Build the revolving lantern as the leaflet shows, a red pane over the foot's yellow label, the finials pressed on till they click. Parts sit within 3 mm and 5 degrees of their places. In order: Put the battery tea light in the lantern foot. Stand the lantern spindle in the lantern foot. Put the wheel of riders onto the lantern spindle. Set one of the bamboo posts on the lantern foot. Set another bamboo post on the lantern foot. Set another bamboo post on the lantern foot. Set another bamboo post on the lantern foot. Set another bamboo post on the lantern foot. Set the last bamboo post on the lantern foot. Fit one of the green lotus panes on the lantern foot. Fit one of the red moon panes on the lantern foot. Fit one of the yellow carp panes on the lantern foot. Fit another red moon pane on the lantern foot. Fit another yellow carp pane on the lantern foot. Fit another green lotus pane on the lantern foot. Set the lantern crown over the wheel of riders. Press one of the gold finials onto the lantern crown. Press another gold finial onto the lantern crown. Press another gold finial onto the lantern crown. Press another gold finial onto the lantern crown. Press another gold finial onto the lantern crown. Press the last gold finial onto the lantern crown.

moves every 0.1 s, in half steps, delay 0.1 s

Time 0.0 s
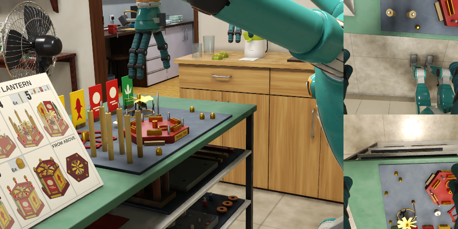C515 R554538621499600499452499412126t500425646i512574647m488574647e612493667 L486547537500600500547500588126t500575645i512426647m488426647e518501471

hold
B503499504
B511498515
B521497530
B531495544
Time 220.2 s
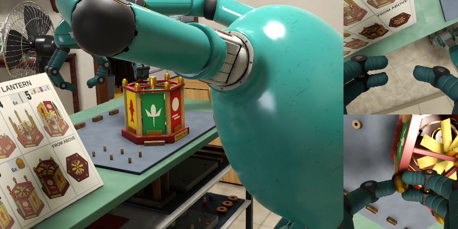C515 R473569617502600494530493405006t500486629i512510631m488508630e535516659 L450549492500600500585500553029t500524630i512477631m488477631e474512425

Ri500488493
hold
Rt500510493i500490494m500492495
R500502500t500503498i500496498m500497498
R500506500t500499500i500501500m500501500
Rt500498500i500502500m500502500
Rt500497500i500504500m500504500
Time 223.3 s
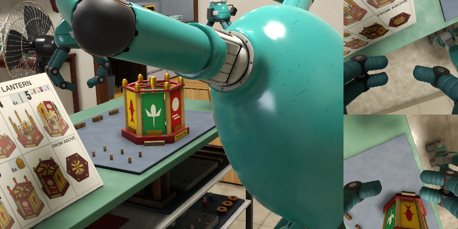C515 R539550649499600500566500425045t500469629i512531630m488530631e609511661 L450549492500600500585500553029t500524630i512477631m488477631e474512425

hold
hold
hold
hold
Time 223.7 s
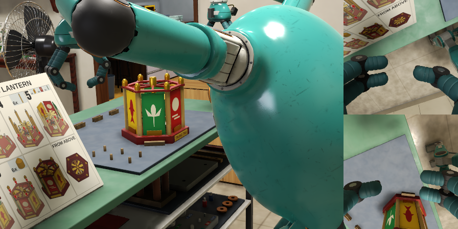C515 R539550649499600500566500425045t500469629i512531630m488530631e610511661 L450549492500600500585500553029t500524630i512477631m488477631e474512425

hold
hold
hold
hold
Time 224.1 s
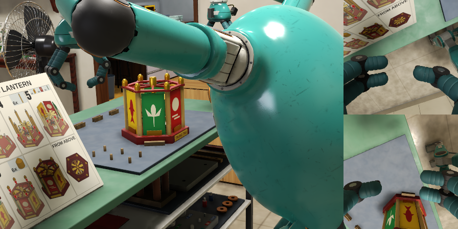C515 R539550649499600500566500425045t500469629i512531630m488530631e610511661 L450549492500600500585500553029t500524630i512477631m488477631e474512425

done
